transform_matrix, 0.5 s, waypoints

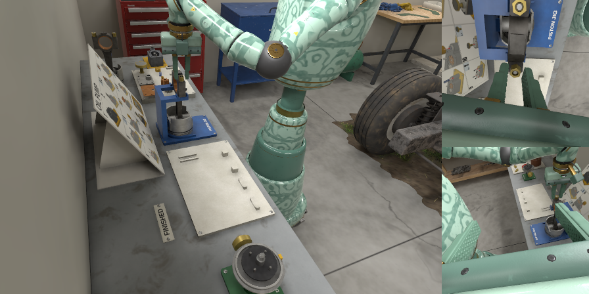R 365 -49 450, -17 90 -40, 98 21 6, 110. L 479 247 232, 0 1 -100, -99 -11 0, 21. Base. Camera 460 1061 612, -12 -77 -63, -99 9 8
right matrix: -0.135 0.976 -0.173 0.365 0.376 0.211 0.902 -0.049 0.917 0.056 -0.395 0.450; gripper: 0.110
left matrix: 0.105 -0.994 0.002 0.479 -0.994 -0.105 0.009 0.247 -0.009 -0.003 -1.000 0.232; gripper: 0.021
base: 0.000 0.000 0.000

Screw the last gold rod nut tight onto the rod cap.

right matrix: -0.135 0.976 -0.172 0.365 0.376 0.212 0.902 -0.049 0.917 0.057 -0.395 0.450
left matrix: 0.660 -0.751 0.003 0.479 -0.751 -0.660 0.004 0.247 -0.001 -0.005 -1.000 0.233
